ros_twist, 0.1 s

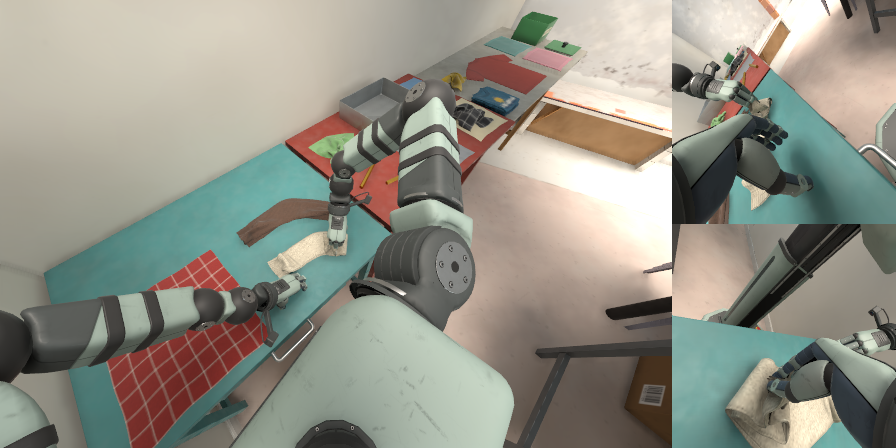R 291 -326 841, 1 0 -100, -50 87 0, 0, tips 12 30 105, 14 42 105, 5 37 60, -8 34 53. L 288 -108 852, 1 1 -100, 10 99 1, 59, tips 13 -4 104, 17 -75 105, 3 -75 105, -10 -75 102. Base. Head -52 58. Camera 97 -57 1492, 32 -42 -85, -79 -62 0

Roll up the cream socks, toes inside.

right_twist: {linear: {x: -0.019, y: -0.016, z: 0.049}, angular: {x: 0.00, y: 0.00, z: 0.00}}
right_gripper: {position: 0.000}
right_thumb: {thumb_x: 0.000, thumb_y: 0.000, thumb_z: 0.000}
right_index: {index_x: 0.000, index_y: 0.000, index_z: 0.000}
right_middle: {middle_x: 0.000, middle_y: 0.000, middle_z: 0.000}
right_ring: {ring_x: 0.000, ring_y: 0.000, ring_z: 0.000}
left_twist: {linear: {x: 0.000, y: 0.000, z: 0.000}, angular: {x: 0.00, y: 0.00, z: 0.00}}
left_gripper: {position: 0.059}
left_thumb: {thumb_x: 0.000, thumb_y: 0.000, thumb_z: 0.000}
left_index: {index_x: 0.000, index_y: 0.000, index_z: 0.000}
left_middle: {middle_x: 0.000, middle_y: 0.000, middle_z: 0.000}
left_ring: {ring_x: 0.000, ring_y: 0.000, ring_z: 0.000}
cmd_vel: {linear: {x: 0.000, y: 0.000}, angular: {z: 0.00}}
head: {pan: 0.00, tilt: 0.00}
